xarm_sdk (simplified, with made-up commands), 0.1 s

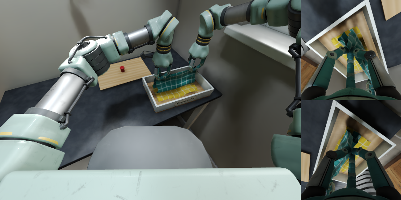R 604 -245 878, 0 0 -100, -94 -33 0, 1, tips 0 -9 148, 5 6 146, -6 8 149. L 539 -61 880, 0 0 -100, 94 33 0, 0, tips 0 7 147, 8 -6 148, -5 -4 147. Base. Camera 100 -2 1280, 58 -1 -81, -1 -100 0
right.set_servo_cartesian([604.5, -245.0, 878.1, -179.8, 0.0, -70.4])
right.set_gripper_position(7)
right.move_thumb(0.0, -8.6, 148.3)
right.move_index(5.0, 6.1, 146.4)
right.move_middle(-5.5, 7.6, 148.8)
left.set_servo_cartesian([538.7, -60.7, 879.7, 179.9, 0.2, 109.6])
left.set_gripper_position(0)
left.move_thumb(0.0, 6.6, 147.1)
left.move_index(8.0, -6.4, 148.4)
left.move_middle(-4.6, -3.7, 147.3)
base.move(0.0, 0.0, 0.0)

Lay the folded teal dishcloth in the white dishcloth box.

right.set_servo_cartesian([570.9, -257.7, 862.6, -179.7, 0.1, -70.4])
right.set_gripper_position(17)
right.move_thumb(0.0, 7.0, 140.4)
right.move_index(-7.9, -4.4, 137.3)
right.move_middle(11.2, -6.2, 136.3)
left.set_servo_cartesian([504.8, -72.7, 863.6, 179.9, 0.1, 109.6])
left.set_gripper_position(17)
left.move_thumb(0.0, -6.3, 140.1)
left.move_index(-8.6, 4.7, 137.2)
left.move_middle(10.6, 5.9, 137.0)
base.move(0.0, -0.1, 0.0)
